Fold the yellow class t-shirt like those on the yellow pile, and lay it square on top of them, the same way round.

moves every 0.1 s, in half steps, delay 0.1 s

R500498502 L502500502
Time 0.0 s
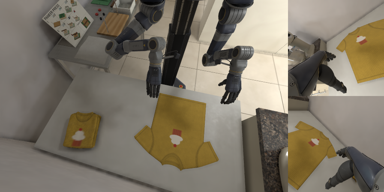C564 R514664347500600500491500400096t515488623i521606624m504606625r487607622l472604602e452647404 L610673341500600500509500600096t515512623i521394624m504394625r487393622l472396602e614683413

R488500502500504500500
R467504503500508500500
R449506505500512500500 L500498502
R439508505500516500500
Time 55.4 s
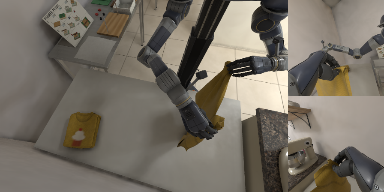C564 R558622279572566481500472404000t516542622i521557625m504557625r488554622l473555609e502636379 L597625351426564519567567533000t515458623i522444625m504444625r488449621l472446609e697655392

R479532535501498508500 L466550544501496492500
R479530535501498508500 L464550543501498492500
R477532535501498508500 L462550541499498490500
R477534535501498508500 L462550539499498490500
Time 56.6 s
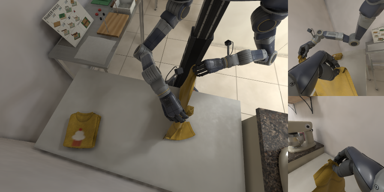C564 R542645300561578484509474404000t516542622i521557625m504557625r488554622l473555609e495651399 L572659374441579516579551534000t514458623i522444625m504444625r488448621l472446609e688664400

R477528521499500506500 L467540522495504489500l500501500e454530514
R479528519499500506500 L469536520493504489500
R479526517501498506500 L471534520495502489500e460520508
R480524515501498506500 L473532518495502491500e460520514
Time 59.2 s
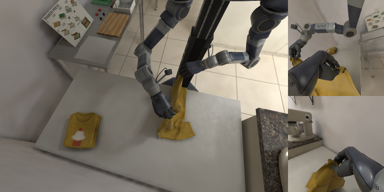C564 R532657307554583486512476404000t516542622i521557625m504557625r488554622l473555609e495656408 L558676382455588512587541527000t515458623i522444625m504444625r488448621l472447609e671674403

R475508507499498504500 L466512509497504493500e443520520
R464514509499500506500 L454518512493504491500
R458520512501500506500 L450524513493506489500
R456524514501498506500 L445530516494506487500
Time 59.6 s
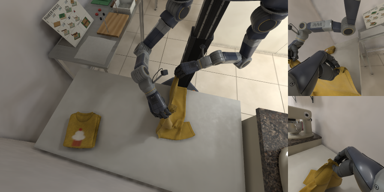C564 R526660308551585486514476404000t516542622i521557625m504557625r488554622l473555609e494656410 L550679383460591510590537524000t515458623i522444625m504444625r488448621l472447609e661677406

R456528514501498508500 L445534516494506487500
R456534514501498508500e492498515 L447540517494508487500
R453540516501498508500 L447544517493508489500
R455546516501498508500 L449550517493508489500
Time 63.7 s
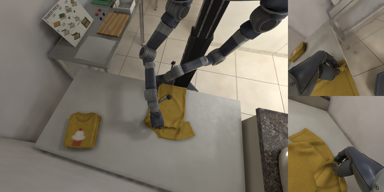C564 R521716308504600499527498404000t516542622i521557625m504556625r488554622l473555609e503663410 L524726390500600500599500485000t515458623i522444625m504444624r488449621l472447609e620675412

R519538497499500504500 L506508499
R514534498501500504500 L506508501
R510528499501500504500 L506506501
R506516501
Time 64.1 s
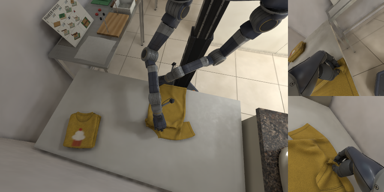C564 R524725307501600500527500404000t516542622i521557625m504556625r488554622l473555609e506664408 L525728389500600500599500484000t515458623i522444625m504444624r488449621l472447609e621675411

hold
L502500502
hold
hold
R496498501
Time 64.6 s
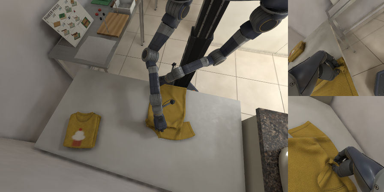C564 R525728307500600500527500404000t516542622i521557625m504556625r488554622l473555609e507664407 L525729389501600500599499484000t515458623i522444625m504444624r488449621l472447609e621675411

R490498501
R490496499t500503499i500498499m500501500r499503500l499503500
R496496499t500492501i500505500m500507500r499509500l499509500
R500496502t499485502i500509501m500510501r500508499l499512500
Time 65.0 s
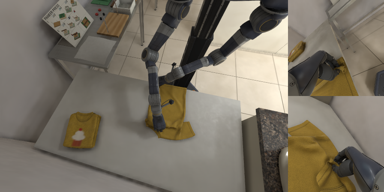C564 R523727306500600500527500404000t516542622i521557625m504557625r488554622l472556609e506664407 L525729389501600500599499484000t515458623i522444625m504444624r488449621l472447609e621675411

R502494502t499485502i500509501r500510500l501510500
R502490502m500505500r500507500l501506500
R502486500t500497500
R502480500
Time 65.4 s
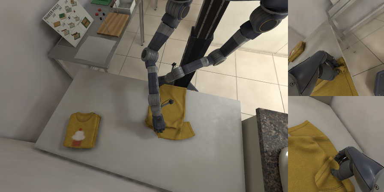C564 R523726307500600500527500404026t515526624i521567626m504567625r487567622l473569609e506664407 L525729389501600500599500484000t515458623i522444625m504444624r488449621l472447609e621675411

R500474502500502500500
R490470503498508500500e489498508
R479468505496512501500
R473464506494516501500
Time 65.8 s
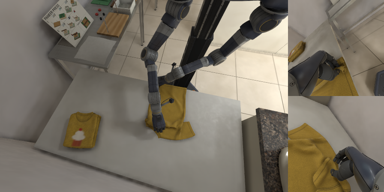C564 R521721306500600499524499403026t515527624i521567626m504568625r487568622l473569609e505664409 L525729389501600500599500484000t515458623i522444625m504444624r488449621l472447609e621675411

R471460508494518501500
R469458508494518501500
R467458507494518501500
R471462506494518501500
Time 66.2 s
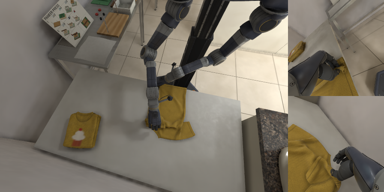C564 R513712308499600494510494401026t515527624i521567626m504568625r487568622l473569609e504666415 L525729389501600500599500484000t515458623i522444625m504444624r488449621l472447609e621675411

R477468505496514499500
R488482502498508500500
hold
hold
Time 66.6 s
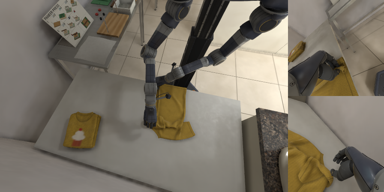C564 R509706308498600491501491400026t515527624i521567626m504568625r487568622l473569609e504666416 L525729389501600500599499484000t515458623i522444625m504444624r488449621l472447609e621675411

R504498503
hold
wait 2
Re492504497 Le499510504
R502496500e489512494 L502496500e499520504
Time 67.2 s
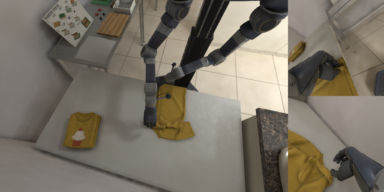C564 R509706308498600491501491400026t515527624i521567626m504568625r487568622l473569609e504667416 L525729389501600500599500484000t515458623i522444625m504444624r488449621l472447609e621676412

Re491518495 L502496500e498524502
Re493520493 Le498526500
Re491522493 Le498530502
Re489524492 Le496532501
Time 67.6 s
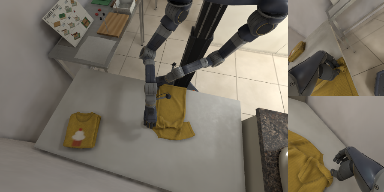C564 R509706308498600491501491400026t515527624i521567626m504568625r487568622l473569609e503670415 L525729389500600500599500484000t515458623i522444625m504444624r488449621l472447609e621680412

Re489526490 Le494536501
Re487528490 Le492538501
Re488528488 L502498502500502500500e492538501
Re488526488 Le490536501
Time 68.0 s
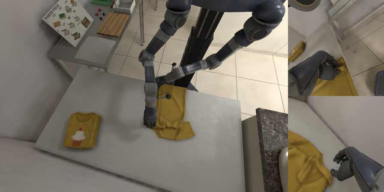C564 R509706308498600491501491400026t515527624i521567626m504568625r487568622l473569609e500676414 L525729389500600500599500484000t515458623i522444625m504444624r488449621l472447609e620688412

Re488526488 Le490536501
Re488526486 Le488536502
Re488526486 Le488536502
Re488524486 Le488534500
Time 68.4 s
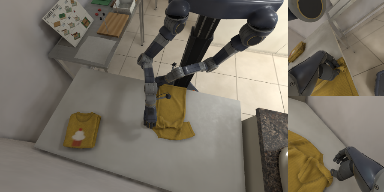C564 R509706308498600491501491400026t515527624i521567626m504568625r487568622l473569609e497684411 L525729389500600500599500483000t515458623i522444625m504444624r488449621l472447609e618699412

Re490520488 Le488530500
Re491516491 L502500500e488524500
R504500503e493514491 Le490520501
Re495512493 Le492516501
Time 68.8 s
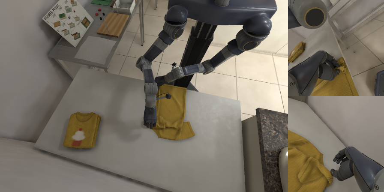C564 R509706308498600491501491400026t515527624i521567626m504568625r487568622l473569609e495687409 L525729389500600500599500483000t515458623i522444625m504444624r488449621l472447609e616703412

hold
Re497504495 L502500502e498506500
hold
hold
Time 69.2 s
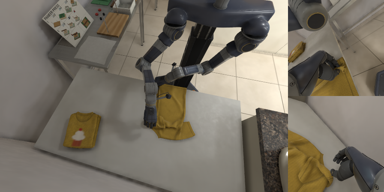C564 R509706308498600491501491400026t515527624i521567626m504568625r487568622l473569609e494689408 L525729389500600500599500483000t515458623i522444625m504444624r488449621l472447609e615706412

hold
hold
R516506486502506500500t500496500i500504499m500504500r500504500l500504500
R531514470506512499500
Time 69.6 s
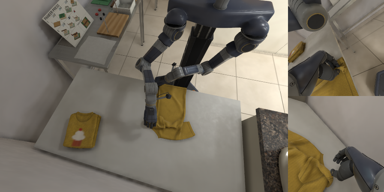C564 R510707307498600492499492400028t515526624i521568625m504569625r487569622l472570609e495689407 L525729389500600500599500483000t515458623i522444625m504444624r488449621l472447609e615706412

R536522463508516499500i500503500
R536526463508518499500
R535532465507520497500l500501500
R533538466507522497500
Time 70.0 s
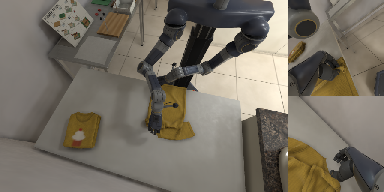C564 R517712300499600498488498401034t515523624i521571625m504572625r487572622l472573609e498687399 L525729389500600500599500483000t515458623i522444625m504444624r488449621l472447609e615706412

R526540471506520499500
R521540477504516499500
R516540484502514500500
R512538490500510500500
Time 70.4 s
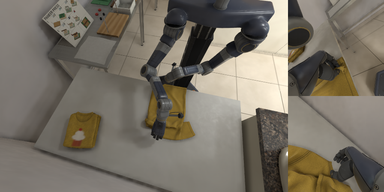C564 R522721294501600503473503404034t515523624i521571625m504572625r487572622l472574609e504686391 L525729389500600500599500483000t515458623i522444625m504444624r488449621l472447609e614706412

R509522495500506500500
R504506501
hold
hold
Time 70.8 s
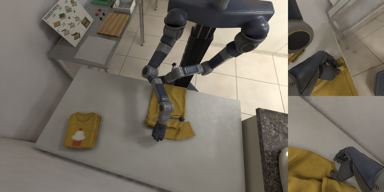C564 R523726293501600503469503405034t515523624i521571625m504572625r487572622l472574609e507687390 L525729389500600500599500483000t515458623i522444625m504444624r488449621l472447609e614706412

R502510500
R504522499e500500500
R504522501
R500516500
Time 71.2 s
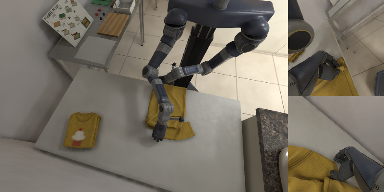C564 R523729292501600503470503405034t515523624i521571625m504572625r487572622l472574609e507688390 L525729389500600500599500483000t515458623i522444625m504444624r488449621l472447609e614706412

R502512502
R504508501
hold
R502504502t500502500i500498500m500498501r500498500l500498500
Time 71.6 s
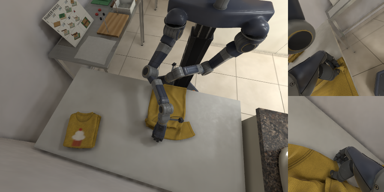C564 R523731292501600503470503405033t515523624i521571625m504571625r487572622l472574609e507688391 L525729390500600500599500483000t515458623i522444625m504444624r488449621l472447609e614706412

Rt501504500m500500501r500495500l500495500
R502504502500500500500t501510498i500495499m500499500l500495500
R502504500t501514497i500493499m500497500r500496500l500496500
R502502500500500500500t501512497r500497500l500497500
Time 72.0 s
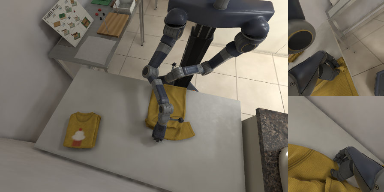C564 R523731292501600502470502405024t515529623i521567625m504569624r487567622l472569609e507688391 L525729389500600500599500483000t515458623i522444625m504444624r488449621l472447609e614706412

Ri500495499m500497500r500497500l500497500
R500502502t500505499i500496499m500497500r500497500l500497500
R500502500500500500500r500497500l500497500
Rt500503500i500497500m500498500
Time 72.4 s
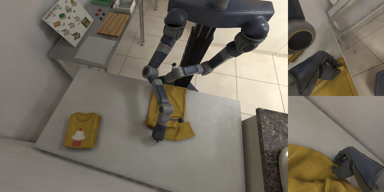C564 R523731291501600502470502405009t516539621i521561624m504565624r487563622l472565609e507688391 L525729389500600500599500483000t515458623i522444625m504444624r488449621l472447609e614706412

R502502500498500502500t500503500m500498500r500498500l500498500
Rt500503499i500497499m500498500r500498500l500498500
R502500500t500504499m500498500r500497500l500497500
Ri500497500m500498500
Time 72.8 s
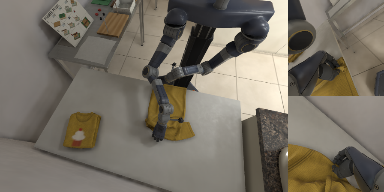C564 R523732291500600500470500405005t517541621i521558623m504563624r487560622l472563609e507688391 L525729389500600500599500483000t515458623i522444625m504444624r488449621l472447609e614706412

R500500500
Rm500498500
Rt500503499i499498499m500498500r500499500l500498500
R502498500i499497499m500498500r500498500
Rt500504499
R502496502
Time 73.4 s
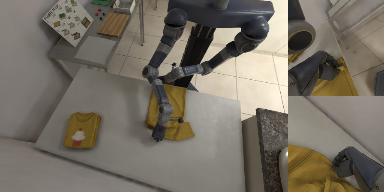C564 R523731291500600501470501405002t516542621i520557624m504560624r487558622l472559609e507688391 L525729389500600500599500483000t515458623i522444625m504444624r488449621l472447609e614706412

Rm500498500
Rt500504499i500496499r500499500l501499500
hold
Rm500499500
Rt500505499i500495499m500499500r500499500l500499500
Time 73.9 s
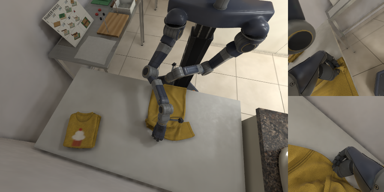C564 R523731291500600501470501405000t516543622i520557624m504558624r487556622l473558609e507688391 L525729389500600500599500483000t515458623i522444625m504444624r488449621l472447609e614706412

hold
R502498500498500500500m500498500r500499500l500499500
R502500500t500506498i500494498r500498500l500498500
R504504501496500501500m500498500
R503504496t500507498i500493498
R503502492l500499500
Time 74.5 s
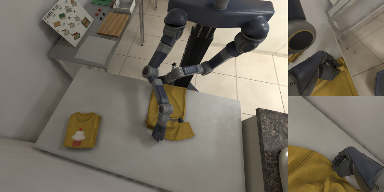C564 R523731290500600498470498405000t516543622i521557625m504556624r487554622l472556609e507689391 L525729389500600500599500483000t515458623i522444625m504444624r488449621l472447609e614706412

R504502486m500499500r500499500
R503502482t501508497i499493498l500499500
R503502480m500499500r500498500l500499500
R503502480i499492497m500499500l500499500
